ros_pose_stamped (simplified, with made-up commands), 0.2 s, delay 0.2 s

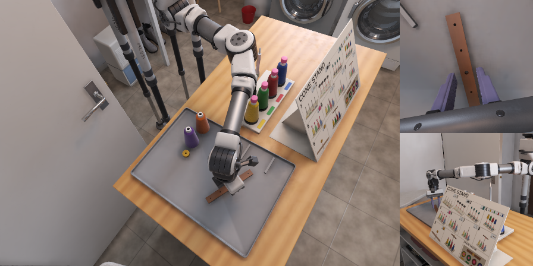R 835 -231 41, 1 10 -99, 100 -9 0, 33. Base. Camera 1020 -397 820, -45 23 -86, 60 79 -11
pose: {position: {x: 0.8351, y: -0.2309, z: 0.0405}, orientation: {x: -0.739, y: -0.672, z: -0.040, w: 0.034}}
gripper: {position: 0.0328}
base: {forward: 0.0000, left: 0.0000, turn_left: 0.000}

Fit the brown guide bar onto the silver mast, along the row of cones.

pose: {position: {x: 0.8352, y: -0.2309, z: 0.0204}, orientation: {x: -0.739, y: -0.672, z: -0.040, w: 0.034}}
gripper: {position: 0.0000}
base: {forward: -0.0001, left: 0.0000, turn_left: 0.000}
